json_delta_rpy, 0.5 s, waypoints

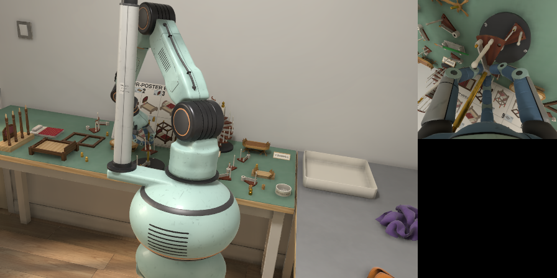R 344 306 123, 35 -29 -89, 23 95 -22, 12, tips 0 -16 147, 11 6 144, -12 6 146. Base. Camera -1071 -282 795, 90 21 -39, 26 -96 8

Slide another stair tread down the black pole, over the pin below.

{"arm": {"position": {"x": 1.9, "y": -1.1, "z": -61.5}, "rotation": {"roll": -0.2, "pitch": -0.3, "yaw": -7.9}, "grip": 0.00, "thumb": {"thumb_x": 1.0, "thumb_y": 14.5, "thumb_z": -7.5}, "index": {"index_x": -12.3, "index_y": -9.3, "index_z": -6.1}, "middle": {"middle_x": 13.8, "middle_y": -8.1, "middle_z": -8.0}}, "base": {"forward": 0.1, "left": 0.0, "turn_left": 0.0}}
